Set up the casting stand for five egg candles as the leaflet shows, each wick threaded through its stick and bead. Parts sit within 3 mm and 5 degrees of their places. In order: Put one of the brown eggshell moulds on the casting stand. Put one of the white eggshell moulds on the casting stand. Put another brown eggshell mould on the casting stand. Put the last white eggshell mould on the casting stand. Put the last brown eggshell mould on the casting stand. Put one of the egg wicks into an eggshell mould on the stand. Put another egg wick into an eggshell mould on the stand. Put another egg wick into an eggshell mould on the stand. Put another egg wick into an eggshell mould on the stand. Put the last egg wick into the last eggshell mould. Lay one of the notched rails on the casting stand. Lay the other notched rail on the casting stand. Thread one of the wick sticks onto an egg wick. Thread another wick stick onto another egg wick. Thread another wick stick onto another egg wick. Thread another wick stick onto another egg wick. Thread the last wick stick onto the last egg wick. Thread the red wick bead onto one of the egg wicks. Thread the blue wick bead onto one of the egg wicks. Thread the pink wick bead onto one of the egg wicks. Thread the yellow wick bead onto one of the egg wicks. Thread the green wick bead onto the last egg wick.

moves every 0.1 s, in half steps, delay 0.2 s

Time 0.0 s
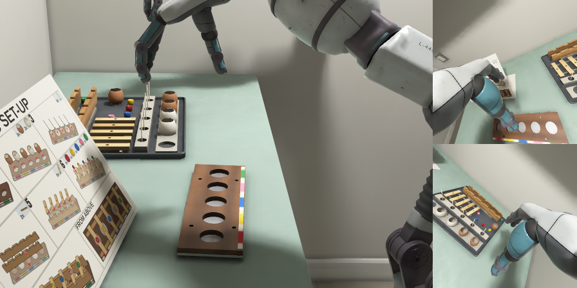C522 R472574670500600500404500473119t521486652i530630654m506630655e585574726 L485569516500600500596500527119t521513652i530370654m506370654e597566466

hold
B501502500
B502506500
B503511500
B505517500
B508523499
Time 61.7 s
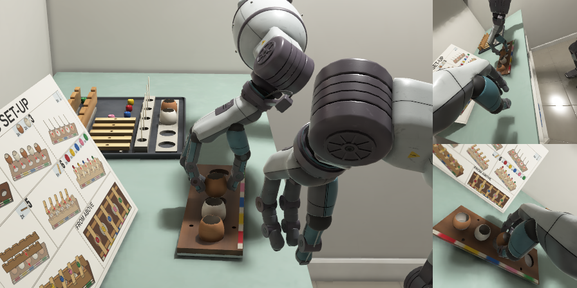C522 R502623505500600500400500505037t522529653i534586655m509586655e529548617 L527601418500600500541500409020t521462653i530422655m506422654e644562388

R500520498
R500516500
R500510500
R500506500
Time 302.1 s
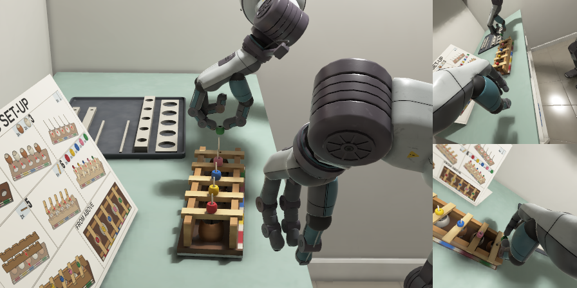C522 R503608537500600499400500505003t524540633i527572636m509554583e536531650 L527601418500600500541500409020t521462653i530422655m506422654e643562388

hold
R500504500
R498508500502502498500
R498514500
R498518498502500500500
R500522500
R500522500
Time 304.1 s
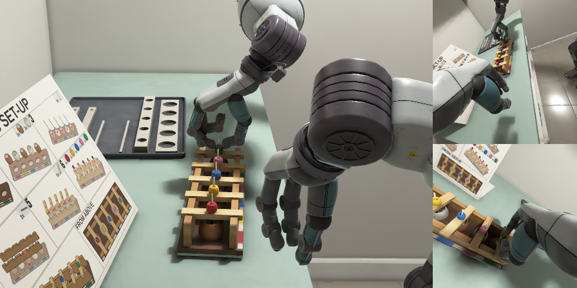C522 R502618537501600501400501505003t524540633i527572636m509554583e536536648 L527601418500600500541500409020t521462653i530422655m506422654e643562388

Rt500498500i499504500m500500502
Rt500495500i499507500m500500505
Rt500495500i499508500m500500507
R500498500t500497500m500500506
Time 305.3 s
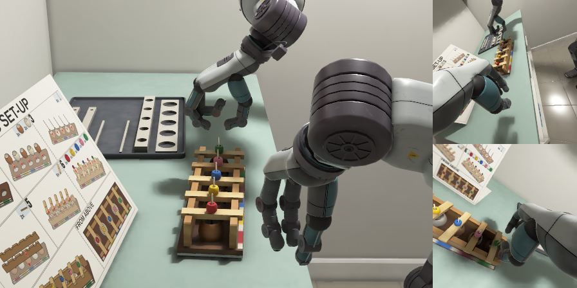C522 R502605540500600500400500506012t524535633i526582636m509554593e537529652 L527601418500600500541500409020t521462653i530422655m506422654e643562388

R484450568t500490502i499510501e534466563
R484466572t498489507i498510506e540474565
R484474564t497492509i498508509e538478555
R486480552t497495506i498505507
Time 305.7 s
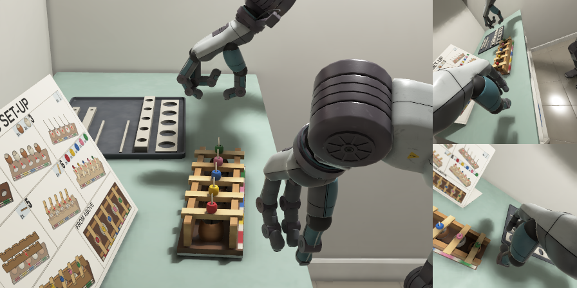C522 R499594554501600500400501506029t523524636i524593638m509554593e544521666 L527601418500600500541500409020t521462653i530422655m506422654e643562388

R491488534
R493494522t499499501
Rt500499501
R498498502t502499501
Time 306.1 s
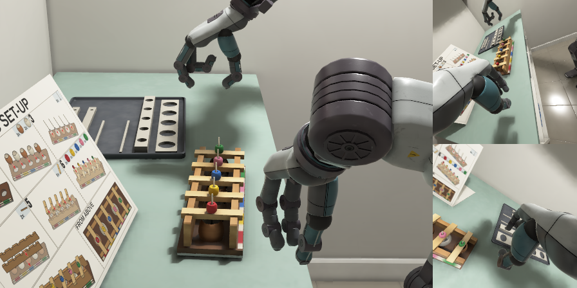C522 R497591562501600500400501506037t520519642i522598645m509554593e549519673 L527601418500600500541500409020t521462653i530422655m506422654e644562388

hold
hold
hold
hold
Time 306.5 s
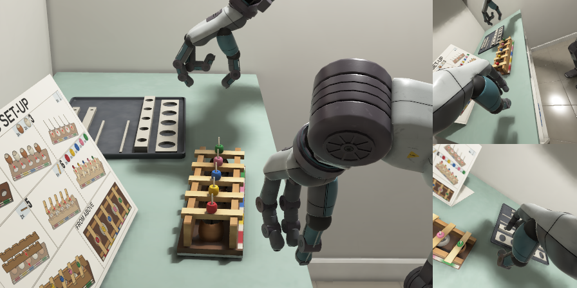C522 R496591563501600500400501506037t522518643i522598645m509554593e550519673 L527601418500600500541500409020t521462653i530422655m506422654e643562388

hold
hold
hold
hold
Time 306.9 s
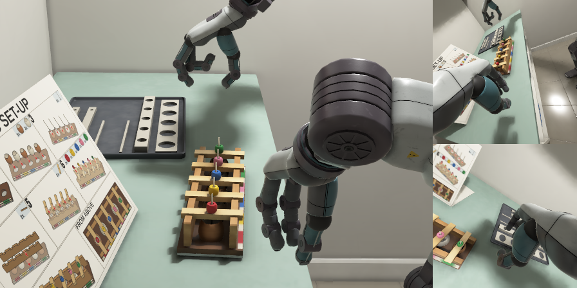C522 R496591563501600501400501506037t522518643i522598645m509554593e550519673 L527601418500600500541500409020t521462653i530422655m506422654e643562388

done
